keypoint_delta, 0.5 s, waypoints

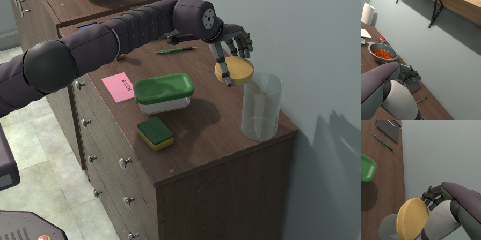R 124 931 1216, 38 92 -11, 28 0 96, 93, tips 15 -12 141, 21 97 141, 4 96 141, -13 93 136, -27 95 121. L -323 821 1466, 91 38 -17, -15 -9 -98, 114, tips 15 24 137, 21 -109 141, 4 -109 141, -13 -110 136, -28 -111 118. Camera 1147, -1 67 74, 100 1 0

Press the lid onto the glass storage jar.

R571504489521499523488499499t499528503i499483500m501485499r500501500l500500500 L500500500501500500501500500
